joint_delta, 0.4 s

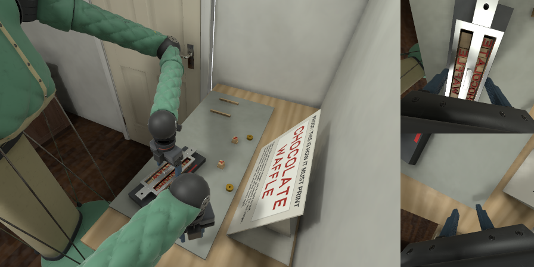R joints 57 55 -78 112 -114 82 -51, 664 -275 83, 0 1 -100, 95 30 0, 40. L joints 59 28 -89 115 59 -89 -39, 563 -33 65, 0 0 -100, 81 -59 0, 83. Torso joints 869. Base. Camera 697 -542 709, -3 74 -67, 100 5 1

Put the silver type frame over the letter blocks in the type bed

L496499497494494505497491 B500500500
